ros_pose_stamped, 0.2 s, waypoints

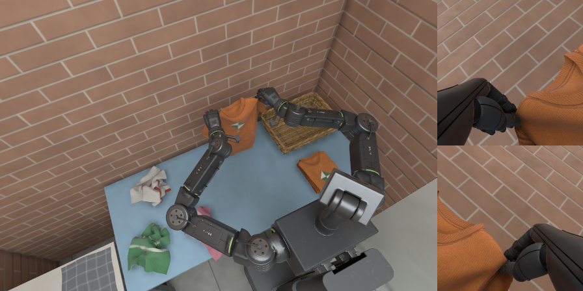R 638 -94 478, 72 16 -67, 66 14 74, 0, tips 12 34 104, 18 42 106, 4 42 105, -11 38 102, -24 40 92. L 636 123 479, 73 -15 -67, -66 14 -74, 0, tips 13 -35 105, 18 -45 106, 4 -36 103, -11 -38 102, -24 -40 92. Base. Camera -13 329 1328, 50 -16 -85, -41 -91 -7
right_pose: {position: {x: 0.6378, y: -0.0941, z: 0.4784}, orientation: {x: 0.574, y: 0.711, z: 0.316, w: 0.254}}
right_gripper: {position: 0.0000}
right_thumb: {thumb_x: 0.0117, thumb_y: 0.0336, thumb_z: 0.1043}
right_index: {index_x: 0.0184, index_y: 0.0425, index_z: 0.1056}
right_middle: {middle_x: 0.0038, middle_y: 0.0418, middle_z: 0.1051}
right_ring: {ring_x: -0.0106, ring_y: 0.0385, ring_z: 0.1024}
right_little: {little_x: -0.0236, little_y: 0.0396, little_z: 0.0917}
left_pose: {position: {x: 0.6363, y: 0.1230, z: 0.4793}, orientation: {x: -0.577, y: 0.709, z: -0.315, w: 0.255}}
left_gripper: {position: 0.0000}
left_thumb: {thumb_x: 0.0130, thumb_y: -0.0349, thumb_z: 0.1054}
left_index: {index_x: 0.0185, index_y: -0.0445, index_z: 0.1062}
left_middle: {middle_x: 0.0042, middle_y: -0.0361, middle_z: 0.1029}
left_ring: {ring_x: -0.0109, ring_y: -0.0384, ring_z: 0.1020}
left_little: {little_x: -0.0236, little_y: -0.0395, little_z: 0.0920}
base: {forward: 0.0000, left: 0.0000, turn_left: 0.000}

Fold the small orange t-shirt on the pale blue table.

right_pose: {position: {x: 0.6377, y: -0.0941, z: 0.4786}, orientation: {x: 0.574, y: 0.711, z: 0.316, w: 0.254}}
right_thumb: {thumb_x: 0.0185, thumb_y: 0.0715, thumb_z: 0.0792}
right_index: {index_x: 0.0147, index_y: 0.0186, index_z: 0.0923}
right_middle: {middle_x: 0.0042, middle_y: 0.0307, middle_z: 0.0990}
right_ring: {ring_x: -0.0106, ring_y: 0.0386, ring_z: 0.1023}
right_little: {little_x: -0.0235, little_y: 0.0403, little_z: 0.0917}
left_pose: {position: {x: 0.6363, y: 0.1231, z: 0.4794}, orientation: {x: -0.577, y: 0.709, z: -0.316, w: 0.255}}
left_thumb: {thumb_x: 0.0188, thumb_y: -0.0765, thumb_z: 0.0780}
left_index: {index_x: 0.0147, index_y: -0.0179, index_z: 0.0927}
left_middle: {middle_x: 0.0044, middle_y: -0.0293, middle_z: 0.0988}
left_ring: {ring_x: -0.0109, ring_y: -0.0388, ring_z: 0.1023}
left_little: {little_x: -0.0235, little_y: -0.0403, little_z: 0.0919}
